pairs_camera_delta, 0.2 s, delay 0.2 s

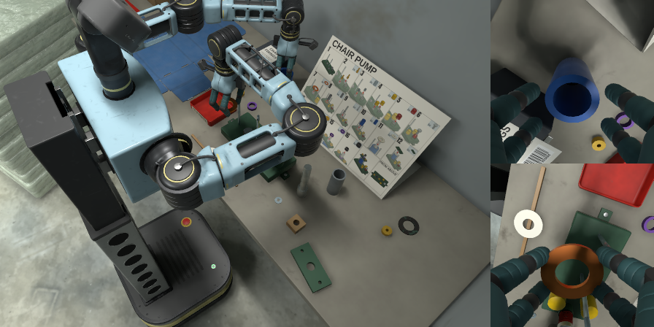R -51 -175 1107, -1 55 83, 52 -71 48, 39, tips 19 -26 130, 19 29 131, -19 26 131, -19 -29 131. L 137 -324 1281, 0 55 83, -25 81 -54, 57, tips 18 37 131, 19 -37 131, -19 -37 131, -19 36 131. Base. Camera 999, 0 -55 -83

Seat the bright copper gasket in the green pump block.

R: position x=+61 y=-15 z=-13 rotation rx=-0.1 ry=-1.9 rz=-3.3 grip=-15 thumb thumb_x=-1 thumb_y=+7 thumb_z=-2 index index_x=+0 index_y=-14 index_z=-4 middle middle_x=+0 middle_y=-13 middle_z=-3 ring ring_x=+0 ring_y=+14 ring_z=-3 | L: position x=+0 y=+0 z=+0 rotation rx=+0.1 ry=+0.0 rz=+0.0 grip=+1 thumb thumb_x=+0 thumb_y=+0 thumb_z=+0 index index_x=+0 index_y=+0 index_z=+0 middle middle_x=+0 middle_y=+0 middle_z=+0 ring ring_x=+0 ring_y=+0 ring_z=+0 | base forward=+0 left=+0 turn_left=+0.0
